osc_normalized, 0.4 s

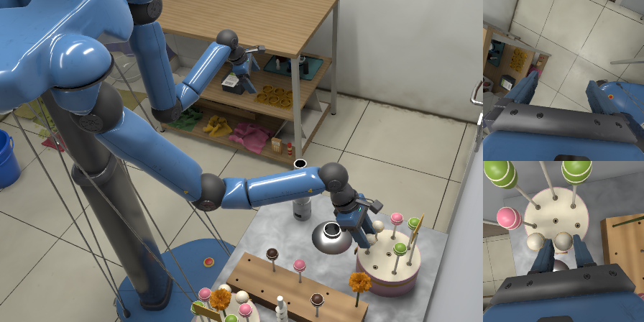R 679 -204 152, 41 -18 -89, -37 -93 2, 39. L 323 499 162, 30 23 -93, -8 -96 -27, 94. Base. Camera 537 -994 1290, -14 68 -72, 99 9 -11

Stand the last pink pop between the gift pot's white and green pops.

[-0.338, -0.085, 0.272, 0.024, 0.006, -0.018, 0.18, 0.000, 0.000, 0.000, 0.000, 0.000, 0.000, -1.00, 0.000, 0.000, 0.000]
